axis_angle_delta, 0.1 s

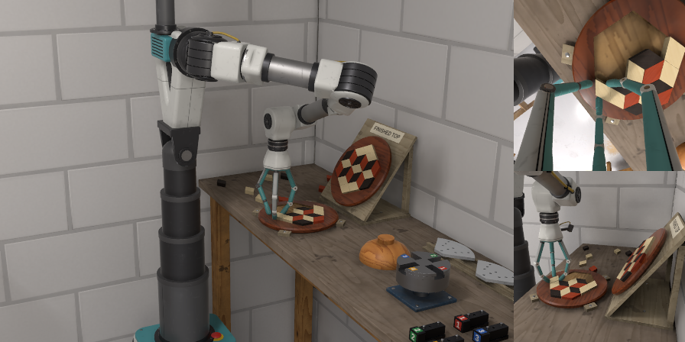R 261 -131 830, -2 1 -100, 49 -87 -2, 33, tips 0 -22 199, 20 11 199, -20 11 200. Base. Camera -618 -1912 1596, 40 87 -30, 91 -42 0

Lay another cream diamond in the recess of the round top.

position: 0.0 0.0 0.0; gripper: 3.8; thumb: 0.0 -0.6 0.0; index: 0.0 0.3 -0.1; middle: 0.1 0.3 -0.1
base: 0.0 0.0 0.0
